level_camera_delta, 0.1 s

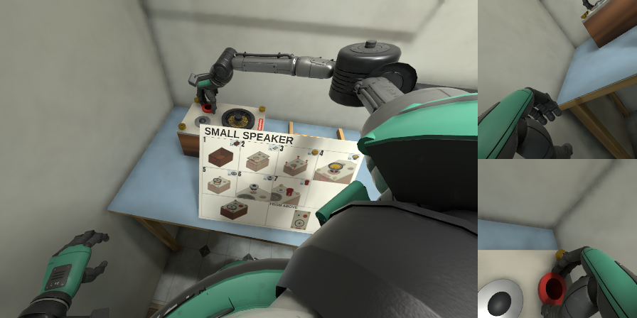R -103 422 591, 1 100 0, -64 1 77, 46, tips 16 15 125, 24 76 125, 7 76 125, -10 43 56, -22 42 51. L -340 531 97, -10 91 40, 20 41 -89, 46, tips 15 -17 124, 21 -77 125, 4 -77 125, -13 -77 121, -27 -79 109. Base. Head -35 48. Camera 570, 3 78 62, 100 -4 0

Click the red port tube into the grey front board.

R500499500500500500499t500499500i500501500m500501500r500500500l501499501 L500500500500500500501t500500500i500499501m501500500r500500500l500500500 B500500500
